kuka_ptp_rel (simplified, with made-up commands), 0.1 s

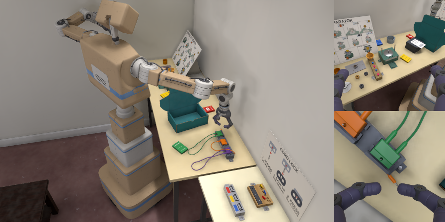R joints 77 65 -96 71 -70 0 -6, 366 -545 61, 3 -1 -100, -21 98 -2, 22, tips 0 -20 130, 0 19 131. L joints 77 116 -64 113 -46 58 159, 285 419 395, 47 -75 -46, -82 -57 8, 126, tips 0 75 146, 0 -74 147. Torso joints 575. Base. Camera -646 -1243 1159, 49 60 -63, 76 -65 -3

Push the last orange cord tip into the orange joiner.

R: PTP_REL {A1 0.40, A2 -1.92, A3 -0.67, A4 -2.71, A5 -0.45, A6 1.21, A7 -3.78}
R: GRIP(22.2)
